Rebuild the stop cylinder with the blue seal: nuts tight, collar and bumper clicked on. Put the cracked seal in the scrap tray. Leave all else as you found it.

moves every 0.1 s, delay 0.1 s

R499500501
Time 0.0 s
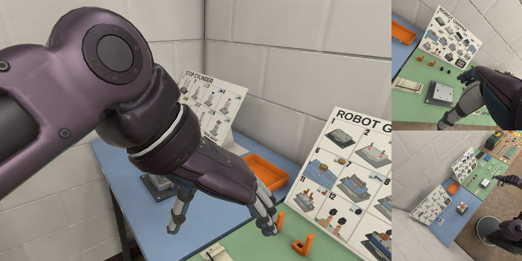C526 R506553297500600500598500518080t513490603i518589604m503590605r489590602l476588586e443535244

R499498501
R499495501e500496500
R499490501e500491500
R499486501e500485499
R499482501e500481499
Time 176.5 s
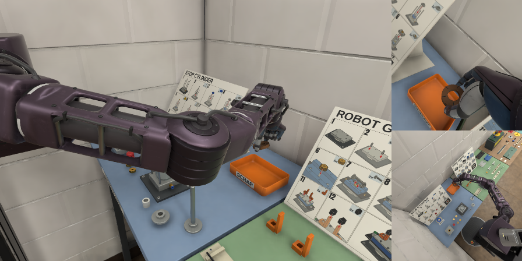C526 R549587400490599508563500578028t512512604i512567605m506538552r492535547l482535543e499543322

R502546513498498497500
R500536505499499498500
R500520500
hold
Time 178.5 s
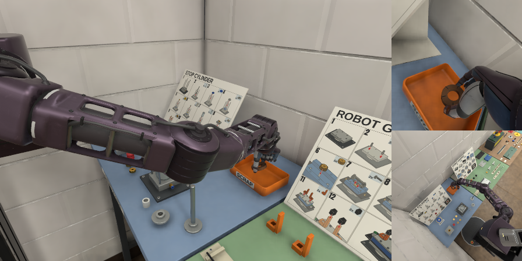C526 R551609404493600505561500579028t513512605i512567605m506538552r491536547l482535543e496553335

R499516500
R499508500
R499502500
hold
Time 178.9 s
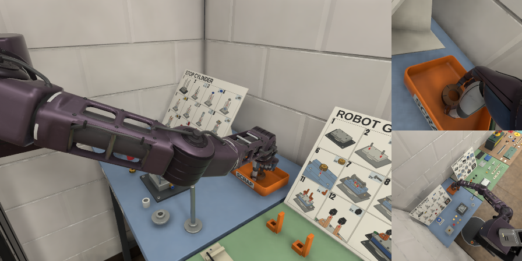C526 R551617404493600505561500579028t513512605i512567605m506538552r491536547l482535543e494557338

hold
Rt500510499i501491499
Rt500503500i500497500
Rt500499500i500501500
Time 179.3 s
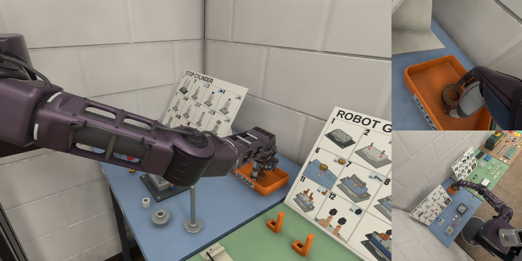C526 R551617404493600505561500579028t513512605i512567605m506538552r491536547l482535543e494557338

Rt500497500i500503500
Rt500495500i500505500
Rt500491500i500508500m500499504r500499504l500500502
Rt500494500i500506500m500499505r500499503l500499503
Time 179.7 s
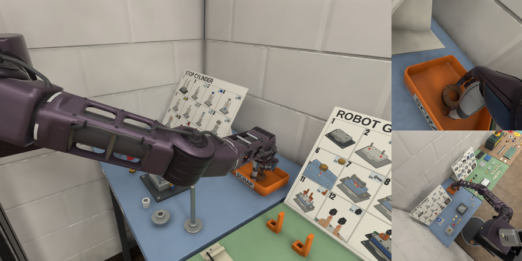C526 R551617404493600505561500579033t512509605i512570605m506538552r491536547l482535543e494557338

Ri500503500r500498506l501498505
Rm500500505r500500503l500499503
Rm500500505r500500503l500500503
Rl500500502
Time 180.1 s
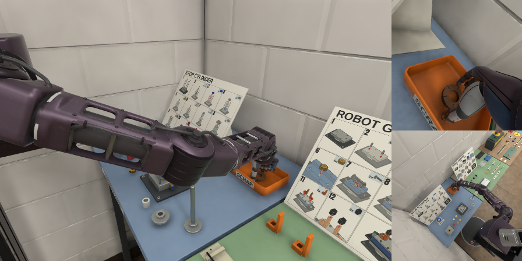C526 R551617404493600505561500579041t512503605i512576605m506537558r491534552l482533547e494557338

Rr500500502
R499497501m500500501
R499487501l501500501
R499474500
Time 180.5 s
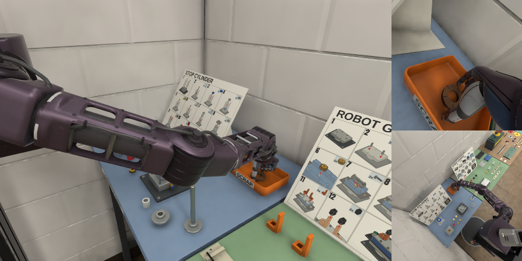C526 R551616404493600505561500579041t512502605i512576605m506537562r491535554l482533549e494557338

R499458500r500499501e508479484
R498449500e509475484
R498452500e508477488
R498465500e505484493
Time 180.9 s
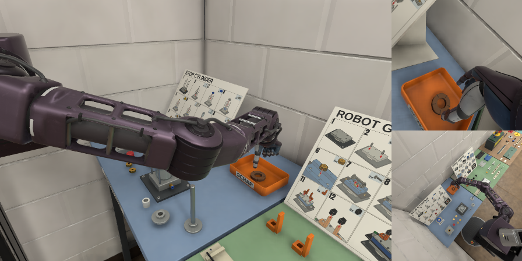C526 R551600404493600505561500579041t512503605i512576605m506537562r491534555l482533550e498550333

R499481500
R499492501
hold
hold
hold
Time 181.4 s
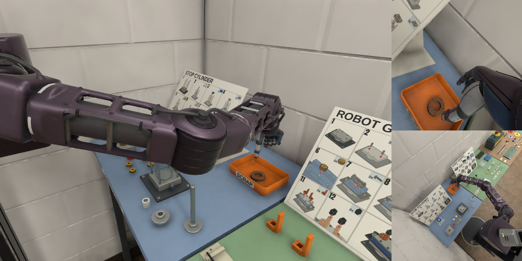C526 R551593404493600505561500579041t512503605i512576605m506537562r491534555l482533550e499545331

B497503500
B488510500
B476520500
B466529500
B459535499
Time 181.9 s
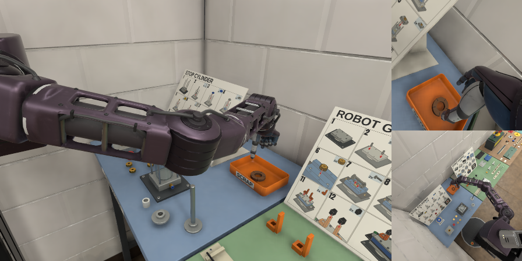C526 R546594405492600505561501579041t512503605i512576605m506537562r491534555l482533550e493545332

B456538499
B458536499
B466529500
B476521500
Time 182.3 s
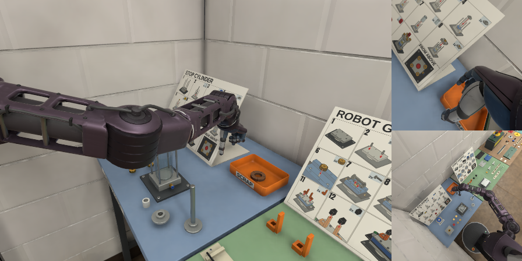C526 R522593408493600505561500579041t512503605i512576605m506537562r491534555l482533550e471545335

B488510500
hold
hold
hold
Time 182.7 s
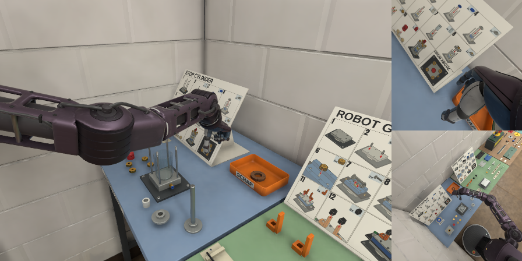C526 R514593410493600505561500579041t512503605i512576605m506537562r491534555l482533550e462545336

hold
hold
hold
hold
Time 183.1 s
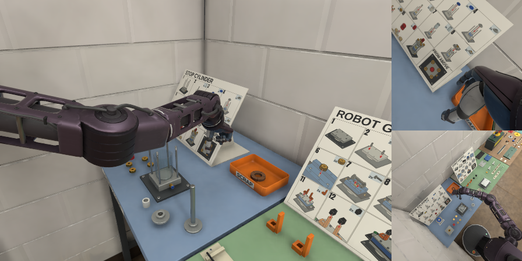C526 R515593410493600505561500579041t512503605i512576605m506537562r491534555l482533550e463545336

R493501509501501501500t500498500i500502500
R484502519502503502500
R474502532504504503500t500499500
R469501539505506504500
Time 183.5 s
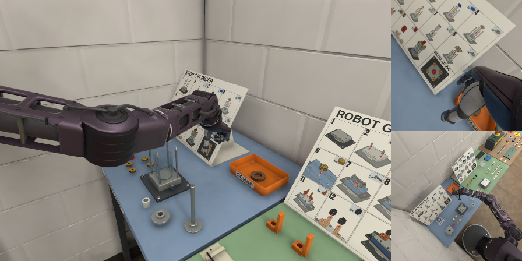C526 R512594413492599506562500578043t512501605i512577605m506537562r491534555l482533550e462546338

R465500544506506505500
R464499545506507506500
R463499546507507506500
R464500546507507505500e494505526
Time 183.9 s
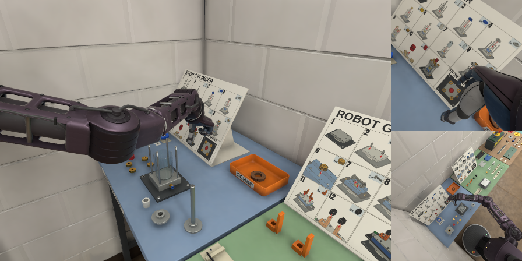C526 R499594429486598515569499573043t512501605i512578605m506537562r491534555l482533550e461549345

R465500545506506505500
R464499545506506505500
R464500545506507506500
R464500545507507505500
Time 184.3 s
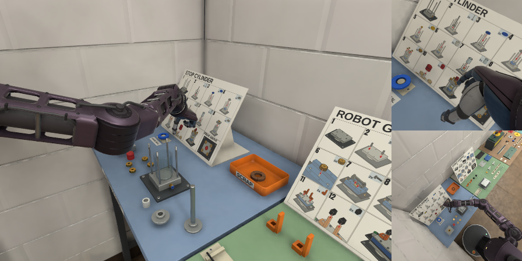C526 R485594447480595524575499566044t512501605i512578605m506537562r491534555l482533550e458551356

R464502545507507505500
R465507543506506505500
R469519539505505504500
R476530531504505503500e476513528
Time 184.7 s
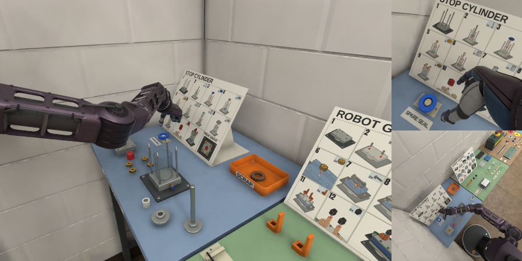C526 R471595465476591534581500559044t512501605i512578605m506537562r491534555l482533550e450555369

R484533518503503502500e481512518
R492528507
R498516501
R499506500
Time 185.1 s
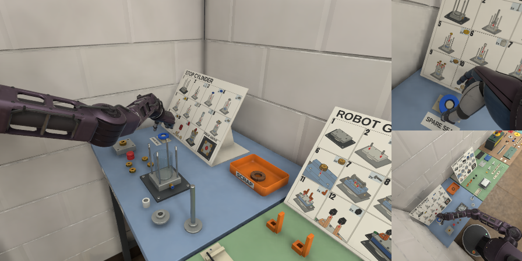C526 R464607474474588539583500555044t512501605i512578605m506537562r491534555l482533550e442560377

hold
hold
R499507500500501500500
R498515500e496503504
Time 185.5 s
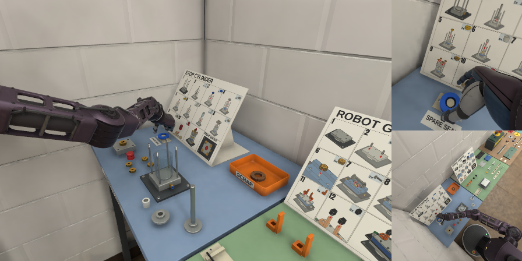C526 R464608474474588539583500555044t512501605i512578605m506537562r491534555l482533550e442561378

R498519500e496501505
R499516500e497498505
R500510500e498498504
R499504500
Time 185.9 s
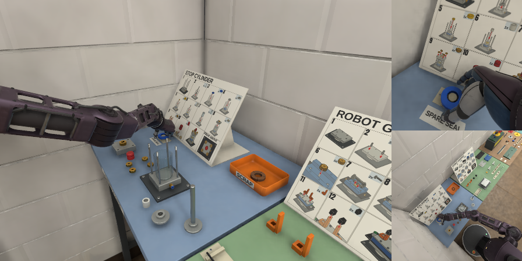C526 R464615474474588539584500555044t512501605i512578605m506537562r491534555l482533550e440561379

hold
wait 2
Rt500504500i500495500
hold
Rt500504500i500495500
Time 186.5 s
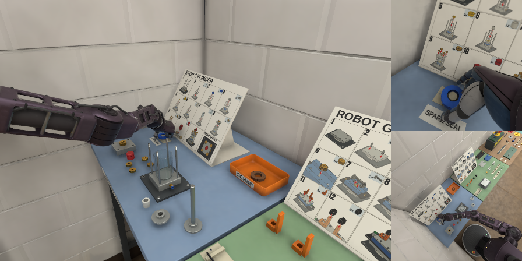C526 R464616474474588539584500555042t512502605i512577605m506537562r491534555l482533550e440561380

Rt500503500i500495500
Rt500503500i500495500
Rt500503500i500495500
Rt500503500i500495500
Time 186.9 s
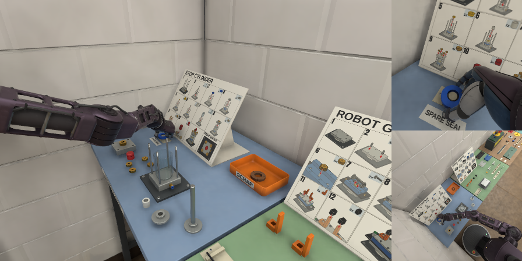C526 R464616474474588539584500555034t512506605i512570605m506537562r491534555l482533550e440561380

Rt500503500i500495500
Rt500504500i501500500
Rt501503500i501496500
Rt501508499i501492499m500500498r500500498l500500499
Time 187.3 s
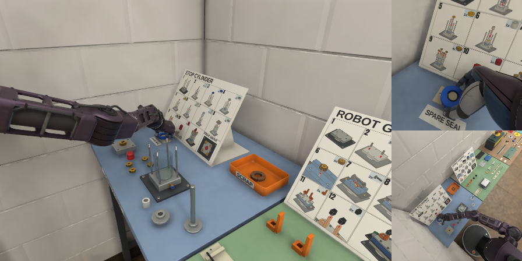C526 R464616474474588539584500555031t512508605i513567605m506537562r491534555l482533550e440561380

Rt501511499i501486498m500500497l500500498
R499493500i501488498r500500497
R499482500t500513499i501486498m500500497l501500498
R500466500t501513499i501487498r500500498l501501498e516483493
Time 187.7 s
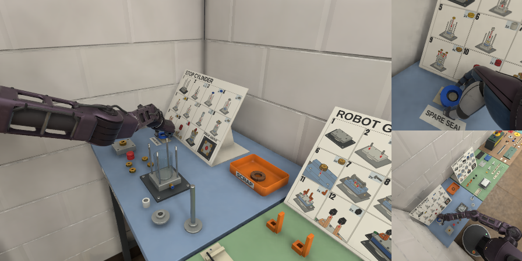C526 R464614474474588539584500555029t513509604i513565605m506537559r491534553l482533548e440561380

R499452499m500500497r500500498
R500444496r500500498l500500498
R501442492
R504443484m500500498r500500498l500500498
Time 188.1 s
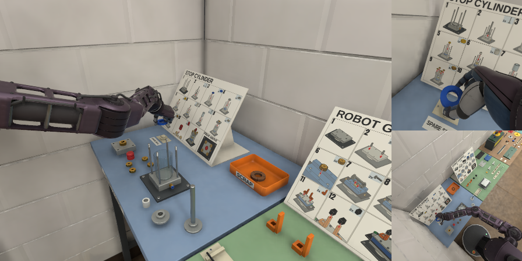C526 R464596473475588539584500554029t513509605i512565605m506537556r491534551l482534546e447553376

R506449473e524476471
R509458462
R512470452m500500498r500501498l500501499
R514482447
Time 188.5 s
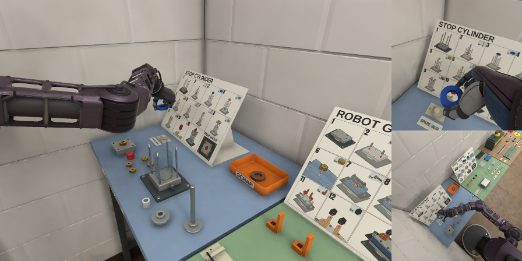C526 R467577462475588540584500554029t513509605i512565605m506537554r492534549l482534544e456544365

R514491444
R514496443e510497443
R514499442e506496442
R515500442e502495443
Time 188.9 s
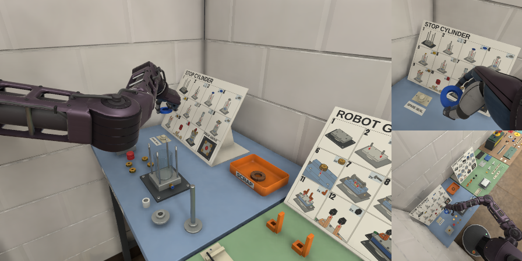C526 R474574440475588540584499554029t513509605i512565605m506537553r492535548l482535543e463543344

R515501442
R515500442
R514500443
R514500443
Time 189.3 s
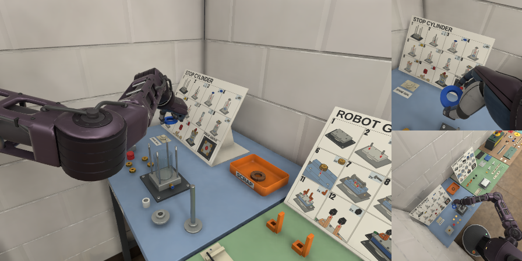C526 R481574417475588540584500554029t513509605i512565605m506537553r492535548l482535543e463541322

R514500443
R515499443
R515500443
R515500443
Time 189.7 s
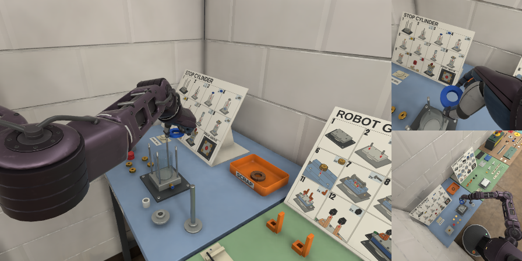C526 R487574394474588539584500555029t513509605i512565605m506537553r492535548l482535543e457539302

R515500443
R514499444
R514499444
R513504448
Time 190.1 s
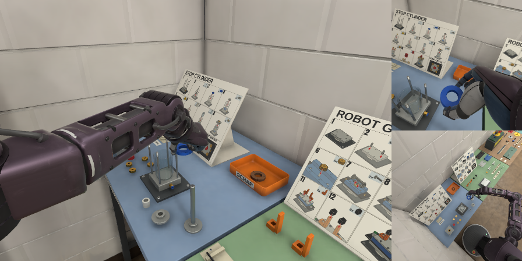C526 R493574371474588540584500555029t513509605i512565605m506537553r492535548l482535543e448534287

R512514454
R509522468
R505525483
R501521495
